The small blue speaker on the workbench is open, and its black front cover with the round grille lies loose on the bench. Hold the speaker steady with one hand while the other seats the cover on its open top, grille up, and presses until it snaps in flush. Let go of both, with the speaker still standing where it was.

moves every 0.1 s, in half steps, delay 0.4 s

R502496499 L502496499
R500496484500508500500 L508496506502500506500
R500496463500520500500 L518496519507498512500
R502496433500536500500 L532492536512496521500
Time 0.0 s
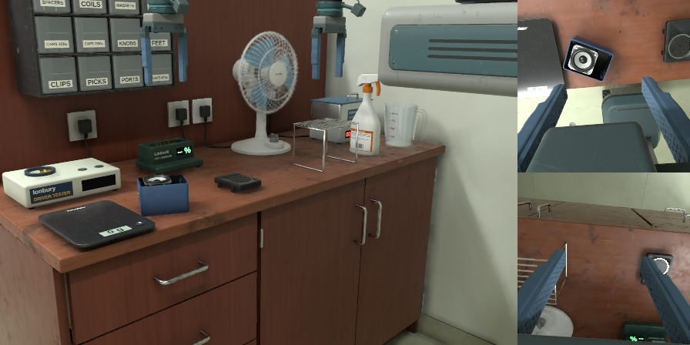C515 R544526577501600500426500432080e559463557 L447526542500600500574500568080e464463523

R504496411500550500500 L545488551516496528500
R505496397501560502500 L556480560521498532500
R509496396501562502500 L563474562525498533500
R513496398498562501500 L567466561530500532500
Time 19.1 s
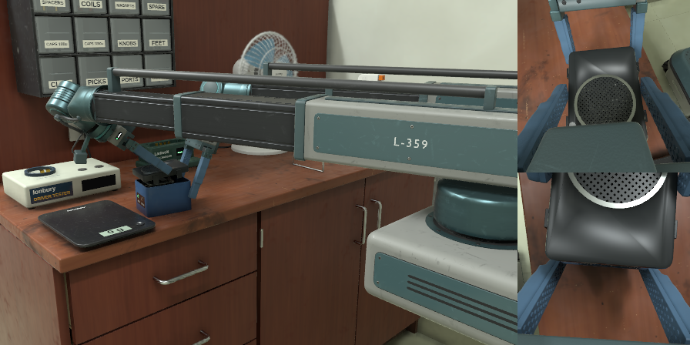C515 R456589537468593480447500585078e498531537 L445572530565564541553500415077e426531492

L502500499500500503500
L503506500497500505500
L503510500494500508500
L503512500494500508500
L503510500496500508500
L503506500498500507500
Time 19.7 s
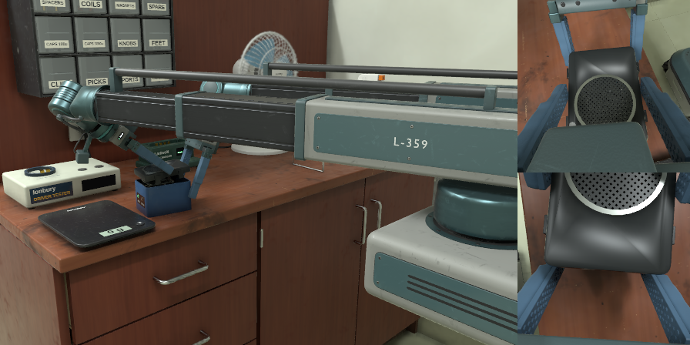C515 R456589537468593480447500585078e498531537 L446572530565565541553500415077e427531492

L502504499498500504500
L502502499498500504500
L503502500498500504500
L503502500
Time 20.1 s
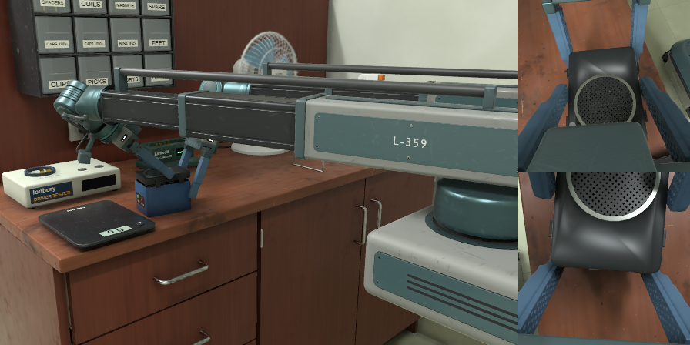C515 R456589537468593480447500585078e498531537 L446575531561570538553500415077e429531493

L503504500495500504500
L503506500
L503506500497498505500
hold
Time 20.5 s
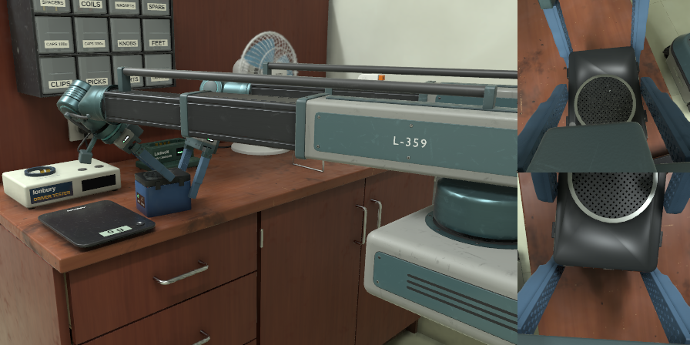C515 R456589537468593480447500585078e498531537 L446576531559571537553500415077e430531494

hold
L503504500497500503500
hold
hold
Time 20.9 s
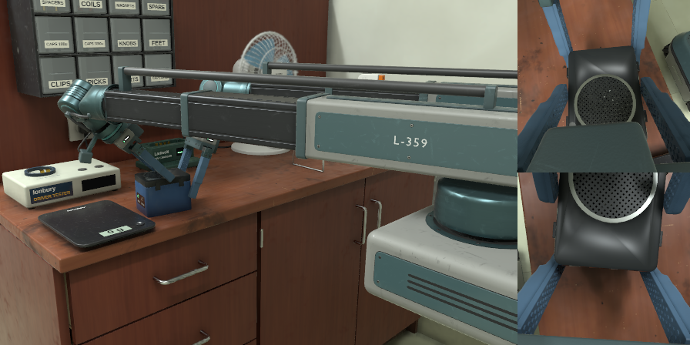C515 R456589537468593481447500585078e497531537 L446577531558572537553500415077e430531494

L503502500498500501500
L503498500500500500510
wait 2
L504490499502500496500
L502480499505500491500
L500470497510500487500
L502468499511500485500
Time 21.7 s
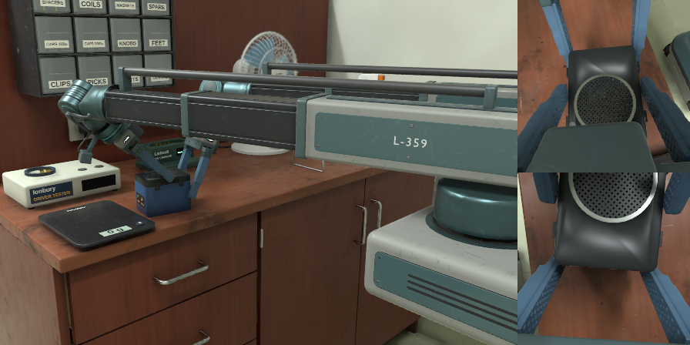C515 R456589537468593480447500585078e497531537 L446577531558572537553500415080e430531494

R505496496500508500500 L502476499507500489500
R506496492500516500500
R508496488500524500500
R508496488500530500500
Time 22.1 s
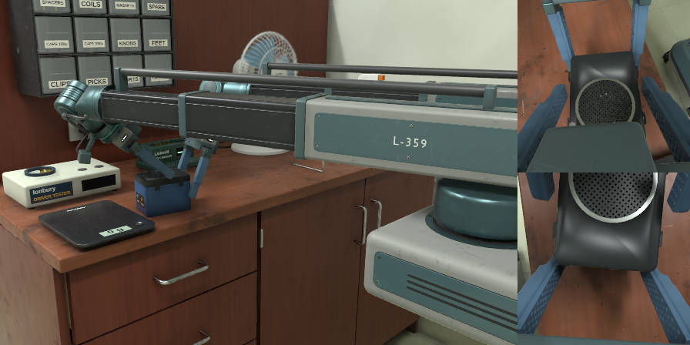C515 R455589537468593480447500585078e497531537 L446574531562568539553500415080e428531493

R507496489500528500500
R504496492500520500500
R502496496498510501500
hold
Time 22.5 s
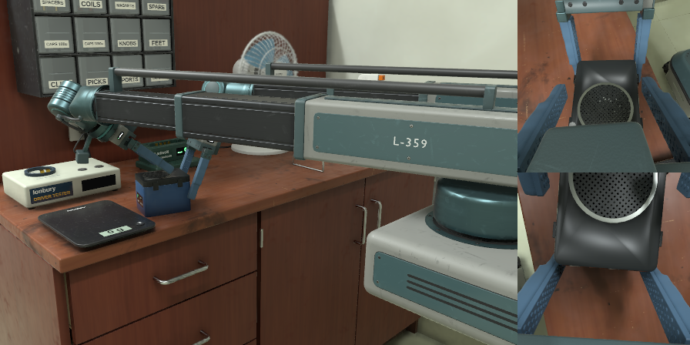C515 R456589536466593484457500590078e499531533 L446571531565564541553500415080e426531492

hold
R503496500500500500510
hold
R506496500
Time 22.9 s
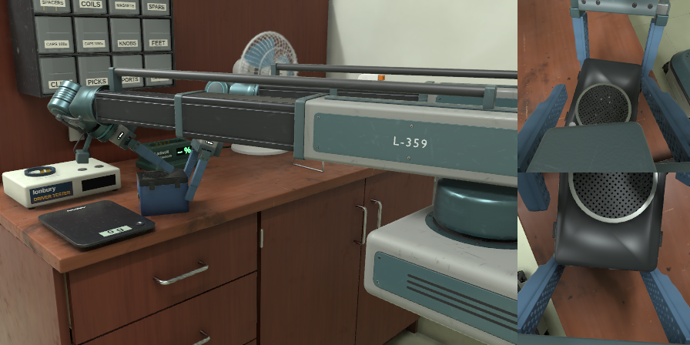C515 R457589534464593489471500596078e502531529 L446571531565564541553500415080e426531492

R513496503
R522496505
R530496508
R526496507
R514496504
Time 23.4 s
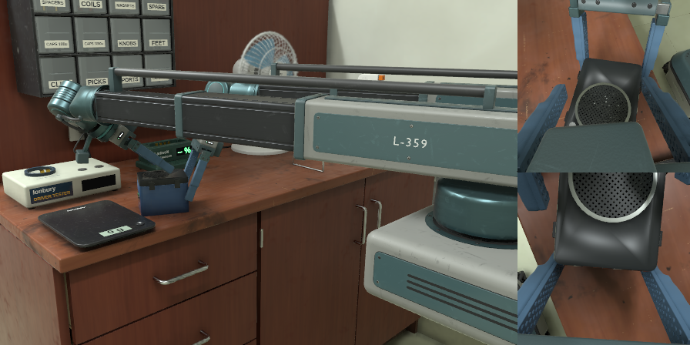C515 R457589534464593489471500596080e502531529 L446571531565564541553500415080e427531492

hold
hold
hold
R502494499 L503492500
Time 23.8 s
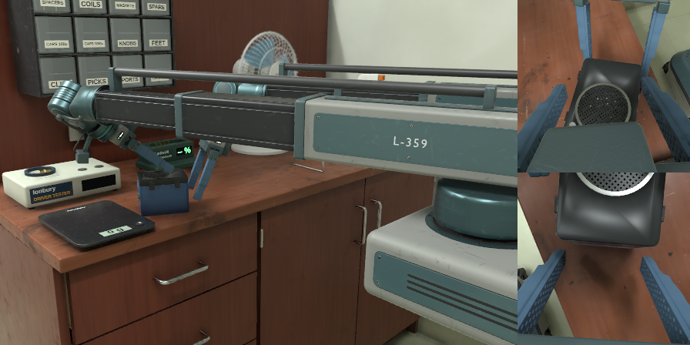C515 R462589535464593489471500596080e506531530 L446571531565564541553500415080e427531492

R502482499e500486500 L503482500e498486501
R502466499e500470500 L502466499e498470501
R502450499e503458500 L502450499e497458500
R502440499e506454500 L502440499e496454498
R503436500e510454502 L503436500e493454498
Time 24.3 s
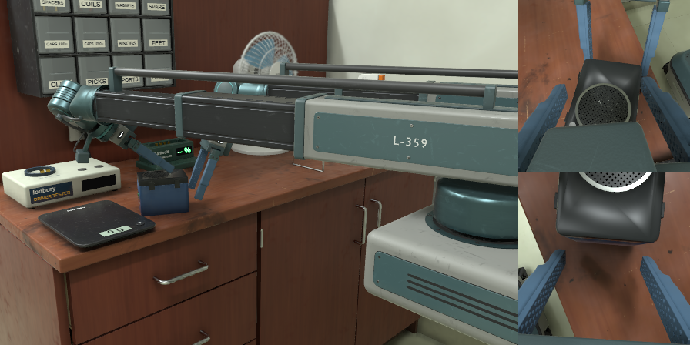C515 R462589536464593489471500596080e506531530 L446571531565564541553500415080e427531492

R503438500e507454502 L503440500e496454498
R503440500e503454500 L502444499e497454500
R502442499e500454500 L502446499e498454501
R502442499e500454500 L502446499e498454501
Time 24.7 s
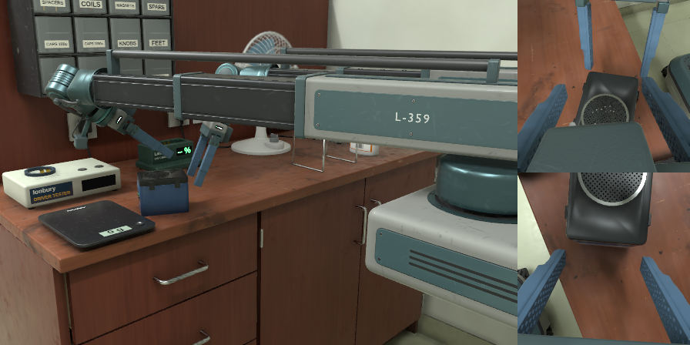C515 R462580535463592488471500596080e507523530 L446561531566563542553500415080e426523491

R502442499e500454500 L503446500e498454501
R503450500e494454500 L503454500e503454503
R503464500e493464498 L503468500e503464503
hold
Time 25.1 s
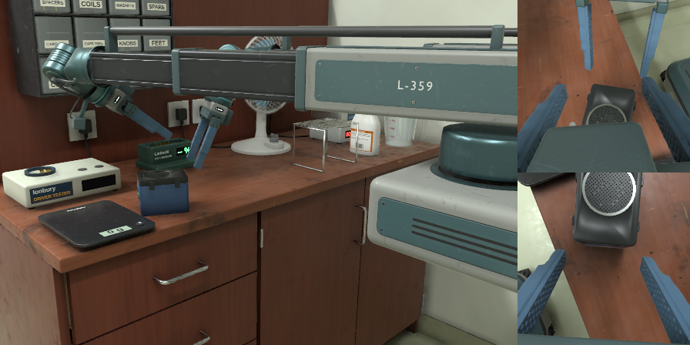C515 R462570536463592488471500596080e507513530 L446551530566562542553500415080e426513491

hold
hold
hold
hold
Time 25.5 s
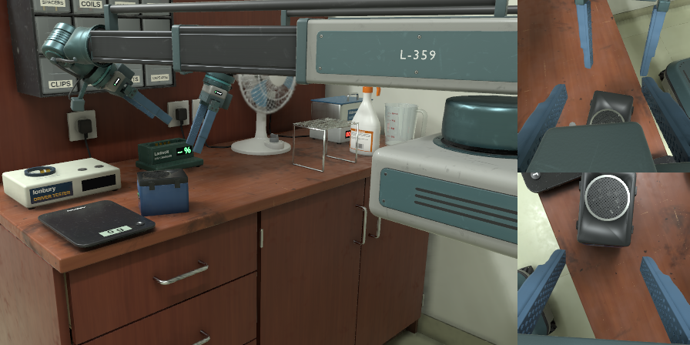C515 R462562536464593489471500596080e507504530 L446544531565564541553500415080e426504492

hold
hold
hold
hold
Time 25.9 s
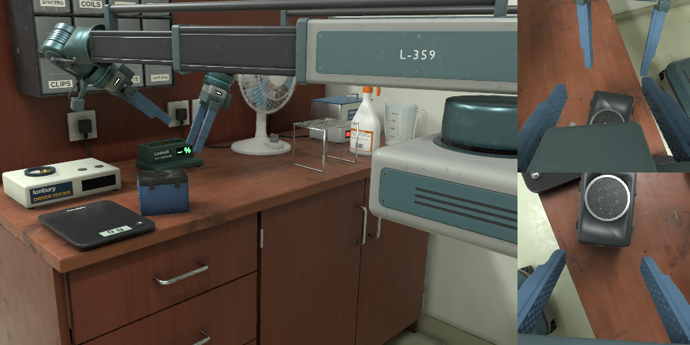C515 R462562536464593489471500596080e507504530 L446544531565564541553500415080e427504492

hold
hold
hold
hold
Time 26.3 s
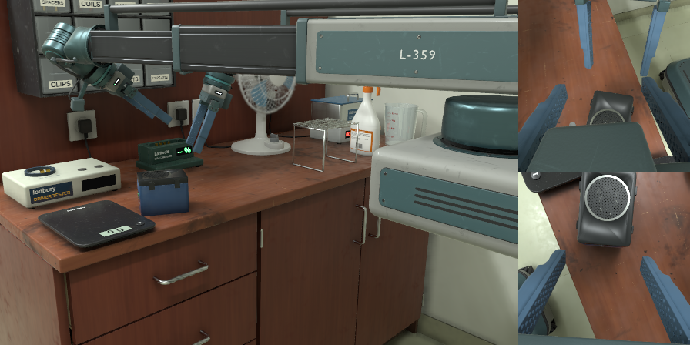C515 R462562536464593489471500596080e507504530 L446544531565564541553500415080e427504492

hold
hold
hold
hold
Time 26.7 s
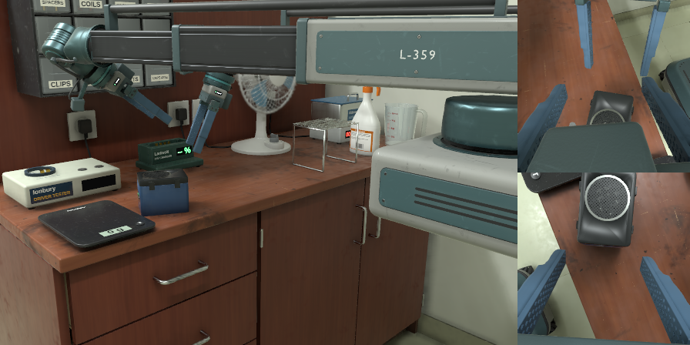C515 R462562536464593489471500596080e507504530 L446544531565564541553500415080e426504492

done
